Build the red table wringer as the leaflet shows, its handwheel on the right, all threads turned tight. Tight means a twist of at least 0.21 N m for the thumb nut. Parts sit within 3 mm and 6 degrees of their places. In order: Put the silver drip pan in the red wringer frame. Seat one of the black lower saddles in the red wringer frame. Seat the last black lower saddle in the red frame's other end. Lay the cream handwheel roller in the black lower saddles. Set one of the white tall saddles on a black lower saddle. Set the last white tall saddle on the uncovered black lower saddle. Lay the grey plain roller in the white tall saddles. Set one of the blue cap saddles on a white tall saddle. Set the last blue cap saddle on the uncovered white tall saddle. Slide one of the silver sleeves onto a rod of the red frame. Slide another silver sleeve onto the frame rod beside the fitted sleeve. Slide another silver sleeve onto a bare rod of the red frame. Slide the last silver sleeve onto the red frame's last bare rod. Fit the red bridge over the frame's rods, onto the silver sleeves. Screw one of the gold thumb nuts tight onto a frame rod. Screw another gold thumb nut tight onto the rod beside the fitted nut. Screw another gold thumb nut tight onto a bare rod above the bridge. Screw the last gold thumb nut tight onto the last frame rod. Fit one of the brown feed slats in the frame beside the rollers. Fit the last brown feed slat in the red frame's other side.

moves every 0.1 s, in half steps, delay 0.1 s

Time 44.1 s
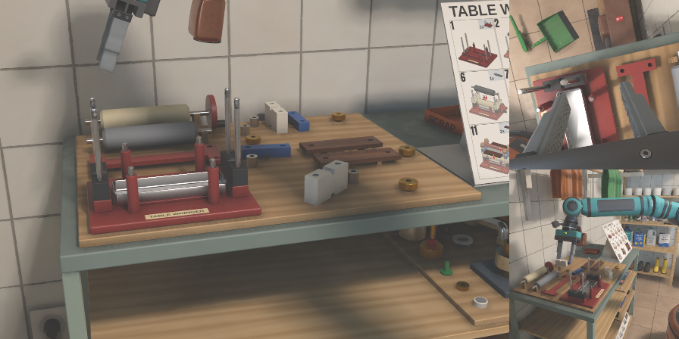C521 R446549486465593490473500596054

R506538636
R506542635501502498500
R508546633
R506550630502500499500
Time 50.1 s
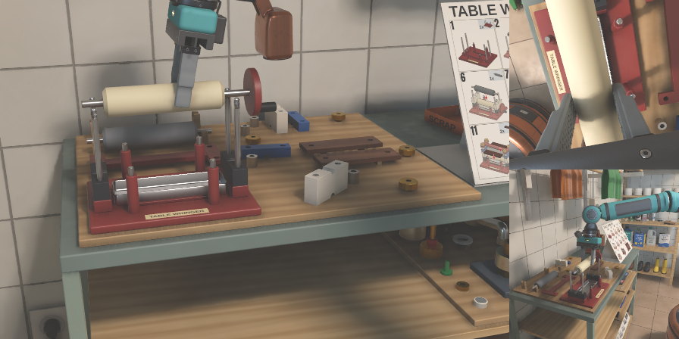C521 R473567470482598495473500596039

R505590497
R505554497
R504526499
hold
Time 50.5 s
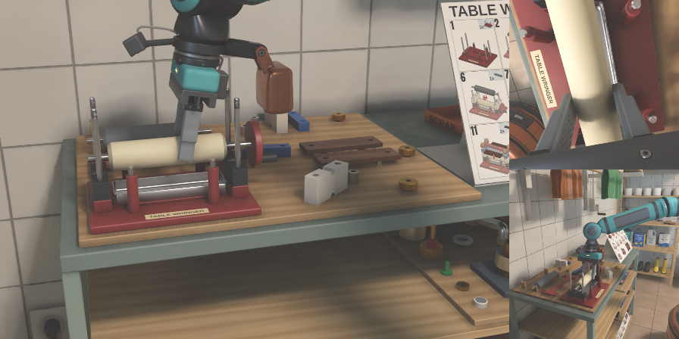C521 R474579469482598495473500596039

hold
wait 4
R500492500
hold
hold
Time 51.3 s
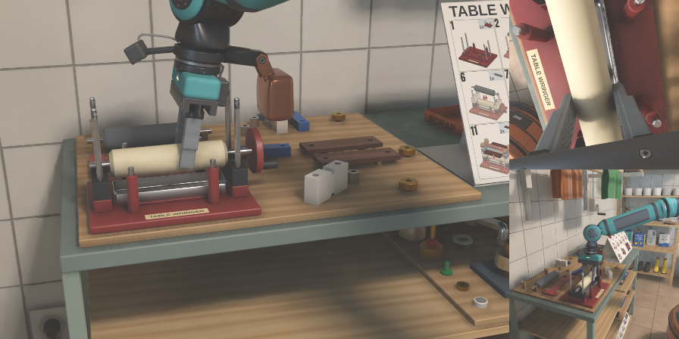C521 R474580470482598495473500596039

hold
hold
R502498501
R503502503
R503506503
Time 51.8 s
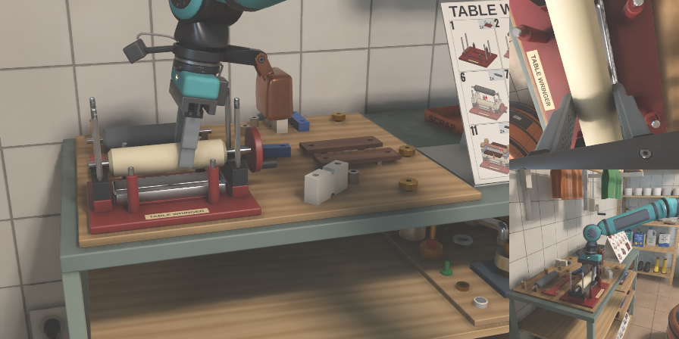C521 R474580470482598495473500596039

R502510501
R502510499501500502500
R502508499
hold
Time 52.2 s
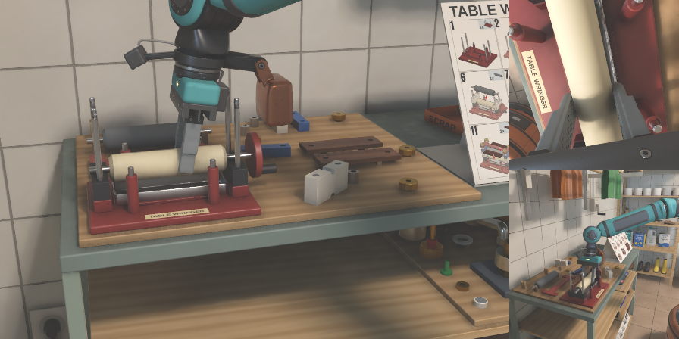C521 R474583470481598495473500596039

hold
hold
R502496499
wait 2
R502498499500500500510
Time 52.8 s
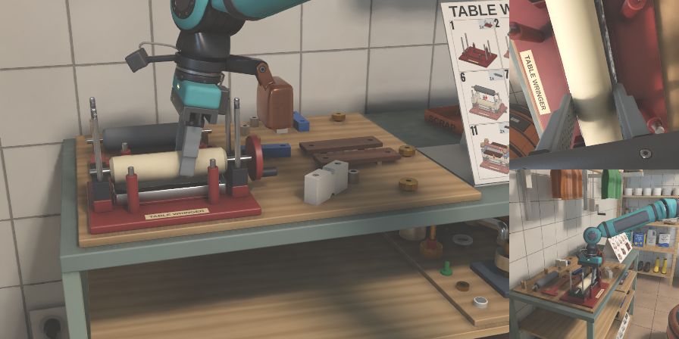C521 R474583470481598495473499596039

R502498499500500500507
hold
hold
R502486499
R502462499
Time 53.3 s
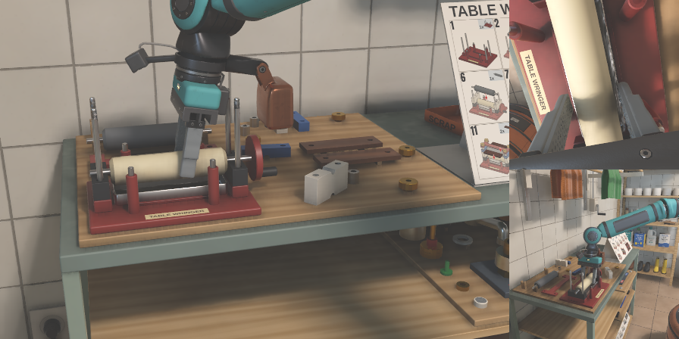C521 R474583470481598495473500596049

R502428499
R502396501
R502372501
R503358503
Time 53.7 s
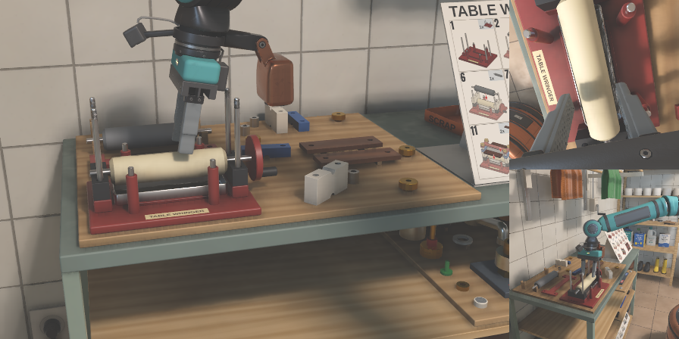C521 R474570470481598495473499596046

R510362517
R520376547
R532406579
R541444607
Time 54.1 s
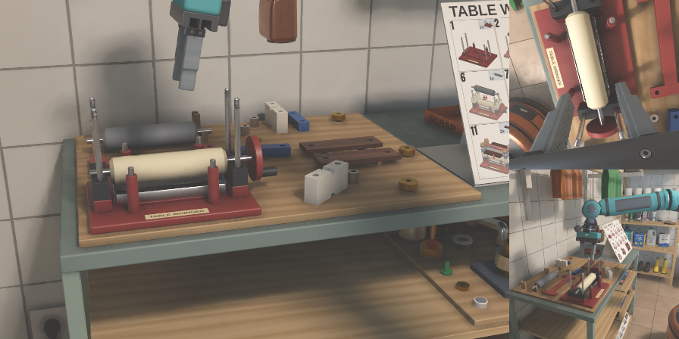C521 R476549476481598496473499596046

R548486619499500498540
R549524622501500496540
R548556617502502494537
R545582606502502492500
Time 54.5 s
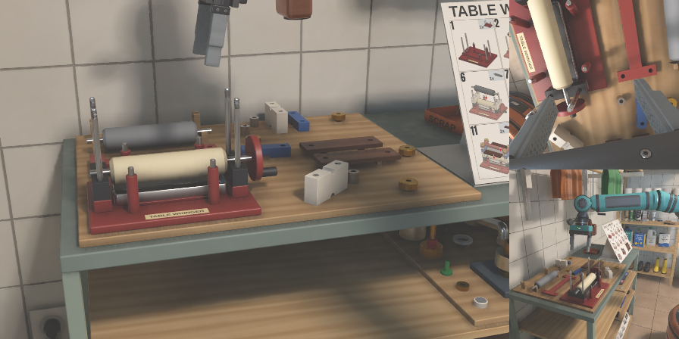C521 R483551495483598495474500596090

R543594599502500492500
R542598596502500492500
R543592601504500493500
R547582608504500493500
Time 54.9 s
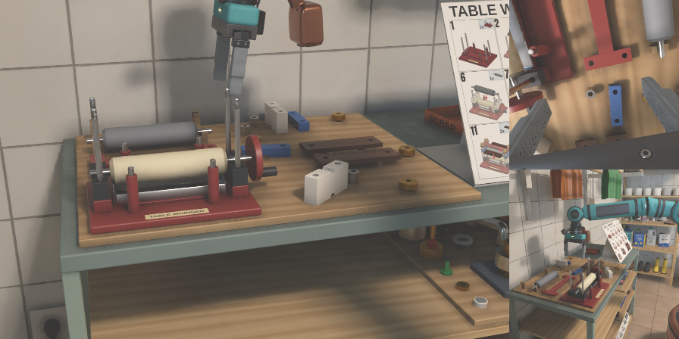C521 R490566511487599496474500596098

R549570615505500491500
R551554622505500491500
R554540627503500490500
R555526631503502490500
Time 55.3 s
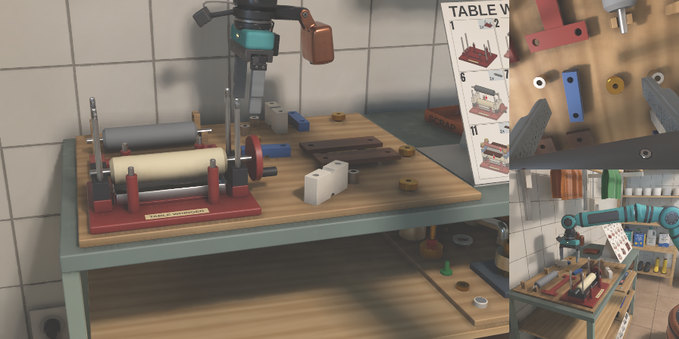C521 R497576531492600498473500596098

R556516634503502490500
R557506634505502491500
R550504619505500491500
R541504596
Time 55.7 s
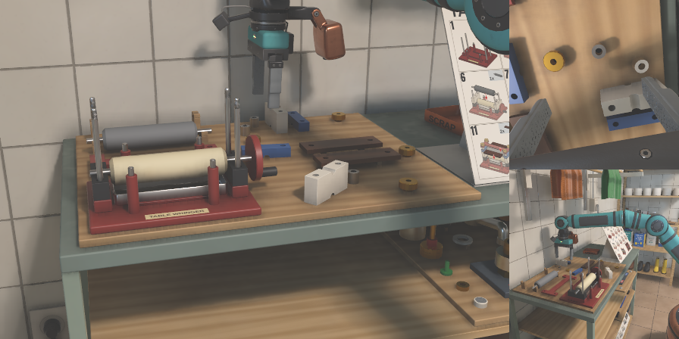C521 R506579552497600499474500597098

R527506563502500494500
R516504533
hold
hold
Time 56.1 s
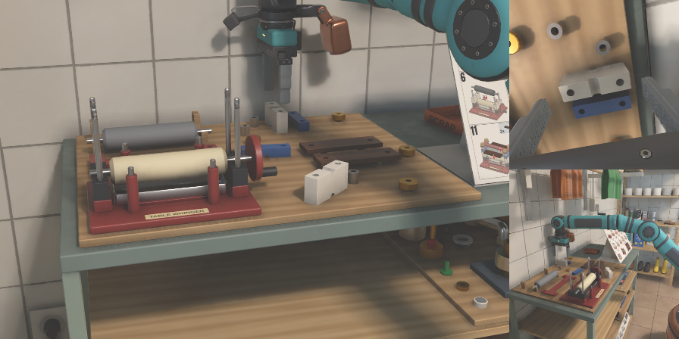C521 R509580560500600500474500597098

hold
R501506498502500501500
R501518498
R501530496
R501538496
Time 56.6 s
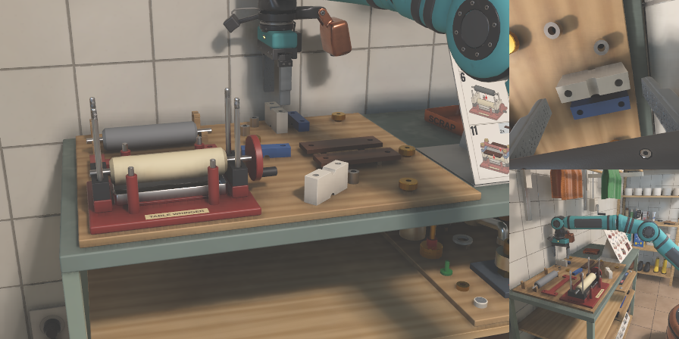C521 R509582560500600500474500597098

R501536498
R502530499
R502518499
R502510499
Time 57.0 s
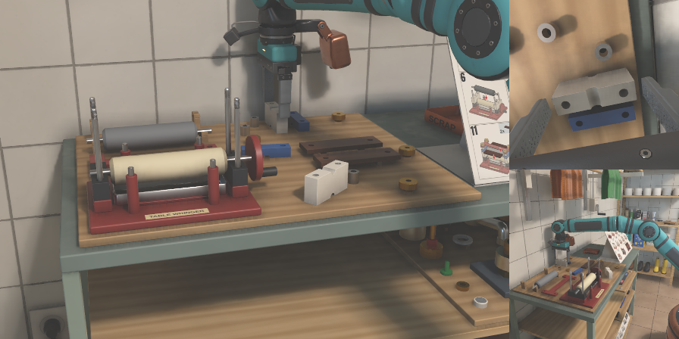C521 R509588560500600500474500597098

hold
hold
hold
R502496499500500500481
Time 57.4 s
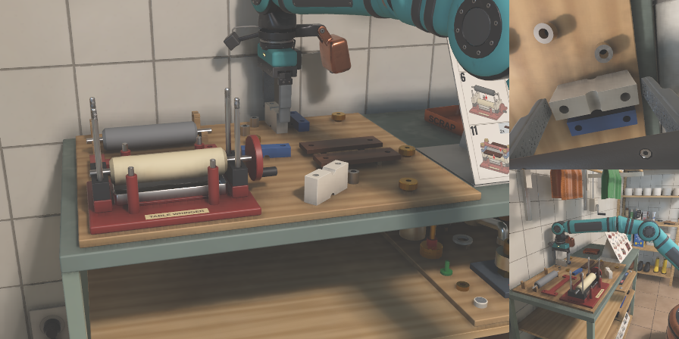C521 R509589560500600500474500597098

hold
hold
hold
R501484498
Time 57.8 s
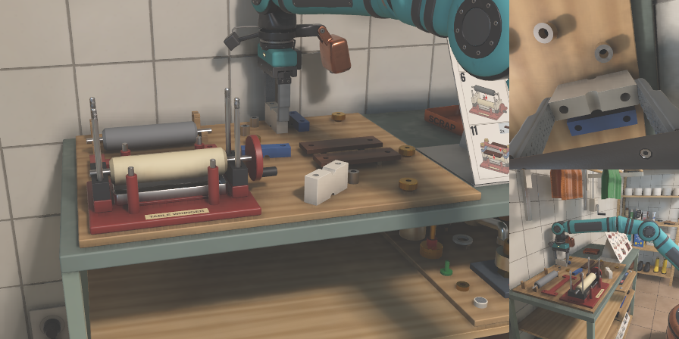C521 R509589560500600500474500597084

R501462498500500500494
R497444479
R491440442
R482444404
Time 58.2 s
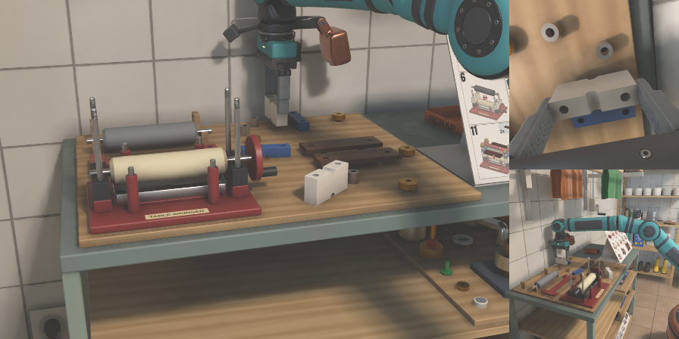C521 R509583557500600500474500597083

R476452380
R475456371
R476460367
R476458367
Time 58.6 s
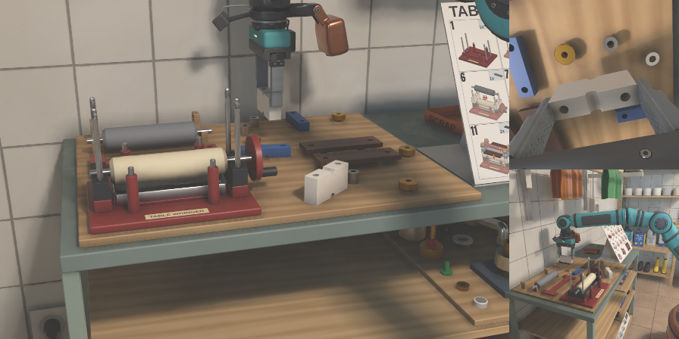C521 R504576538500600501474499597083

R475454367
R477446372
R478440374
R478430380
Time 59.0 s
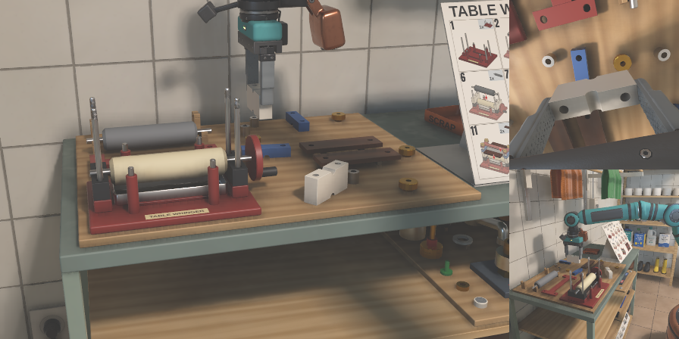C521 R500568517500600501474499597083

R479420385
R481410392
R482404398
R482402398
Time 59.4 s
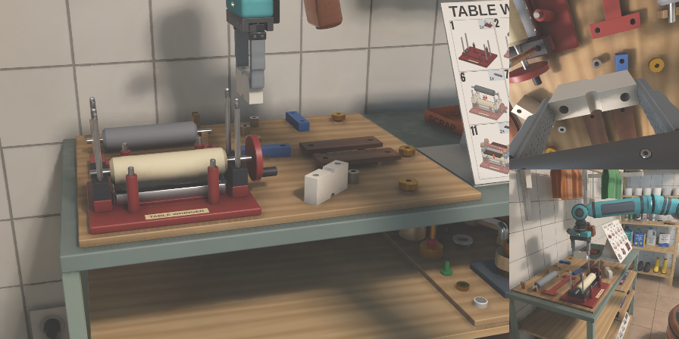C521 R497555499500600501474499597083

R480408395
R481428392
R480460389
R484498407
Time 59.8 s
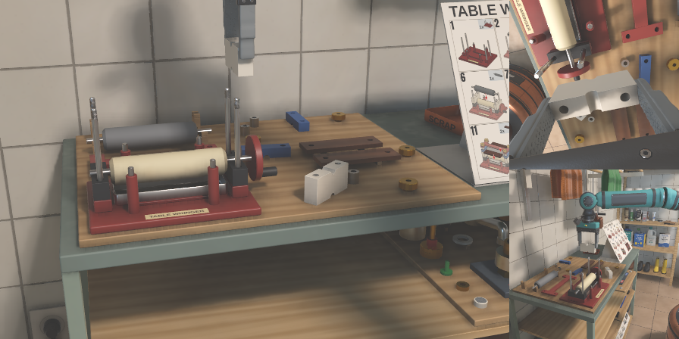C521 R493543480500600501474499597083

R491528440
R498536470
R503526490
hold
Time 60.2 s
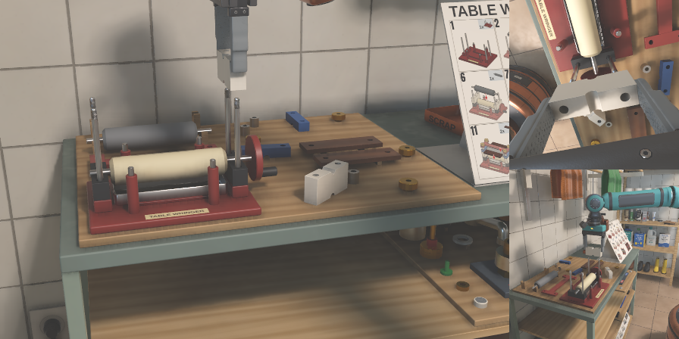C521 R492548475500600500474500597083

hold
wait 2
R502500499
R502504501
R502506501499498502500
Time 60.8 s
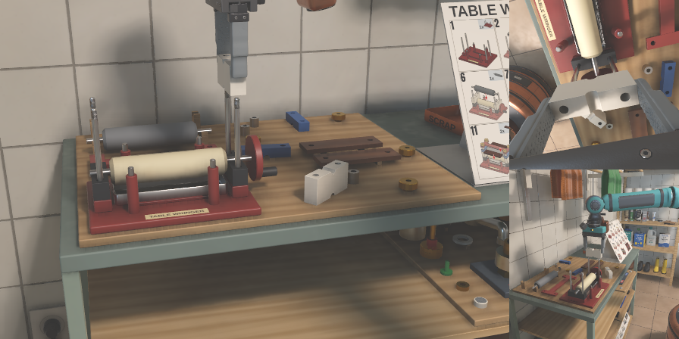C521 R492549475500600500474500597083

R502508501
R502510499
R502510499
R502508499
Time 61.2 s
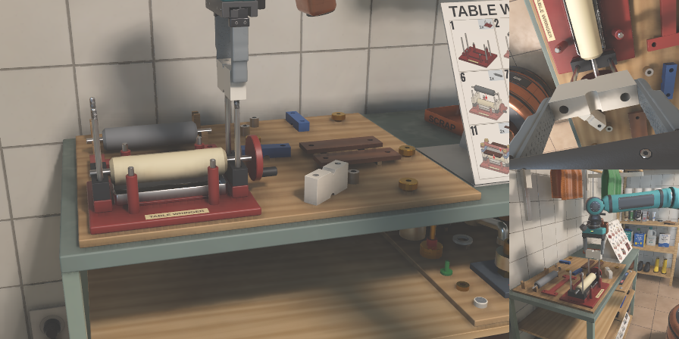C521 R492551475499600500473500596083

hold
hold
hold
hold
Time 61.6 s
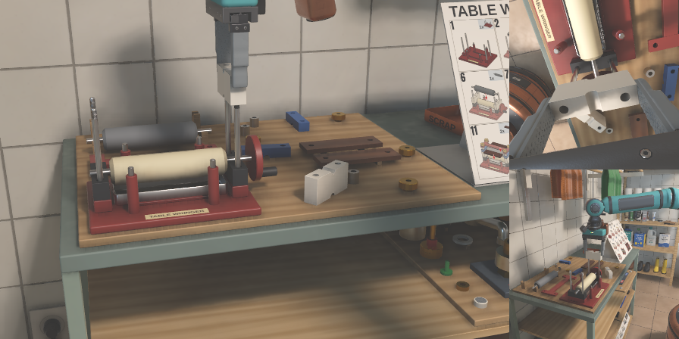C521 R491552475499600500473500596083

R502510499
R502524499
R502540499
R502554499
R502580501
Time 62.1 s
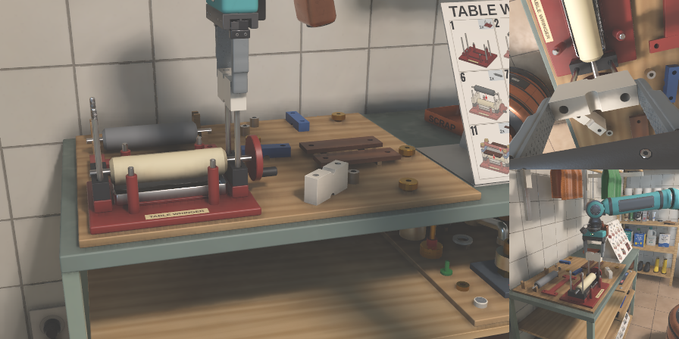C521 R492554475498600502473498596084

R501604502
R502594501
R502572499504500501500
R502550501
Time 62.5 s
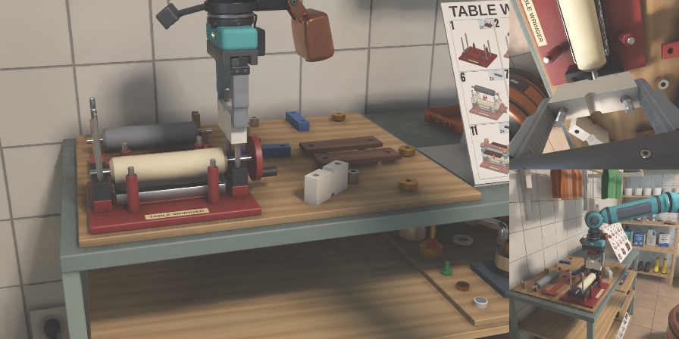C521 R492570475500600499473501596084

R502534501
hold
hold
hold
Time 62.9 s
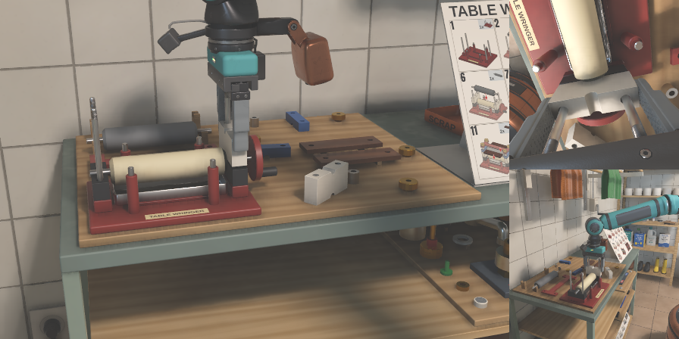C521 R492575475500600499473501596084

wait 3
R502502501
hold
hold
R502500501500500500500
R502498499496500499500
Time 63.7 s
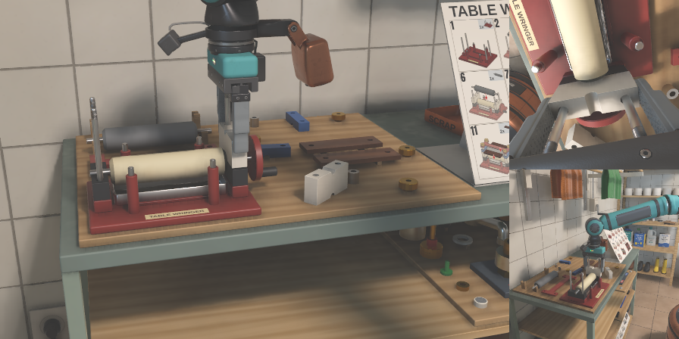C521 R492575475500600499473501596084

R502498499
R502498499496500501500
hold
R502498499
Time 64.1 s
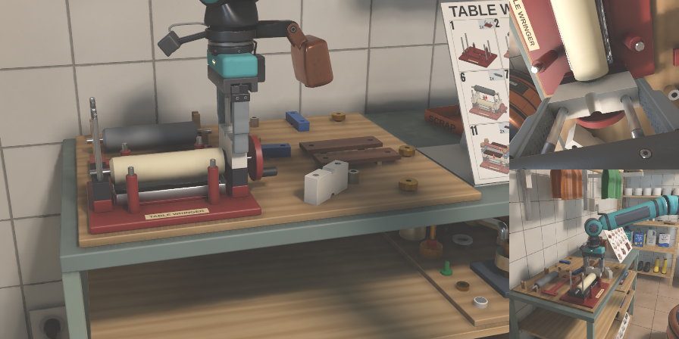C521 R492575475500600497473503596084

hold
hold
R502498499500500500510
R502498499500500500506
hold
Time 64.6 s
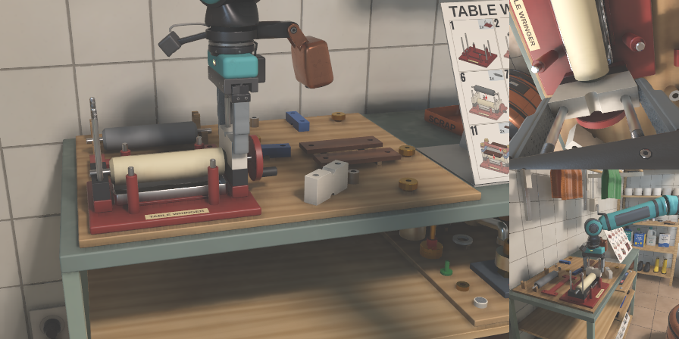C521 R492576475500600497473503596090

hold
R502484499
R502460499
R502424499500498500500
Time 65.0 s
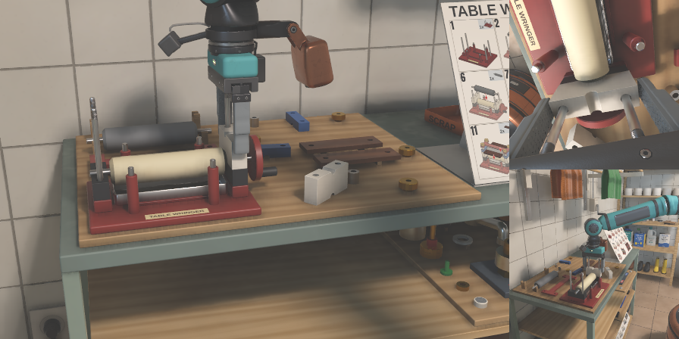C521 R492574475500600496473503596090

R504390499500494500500
R511376499500484500500
R517382499502472501500
R523404499502460501500
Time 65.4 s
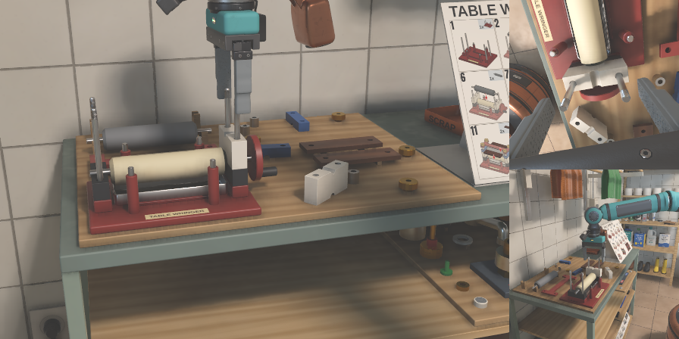C521 R493557475500600497466503594090

R529432497502454501500
R529456497500450500508
R530474499500450500500
R529486499500450500500
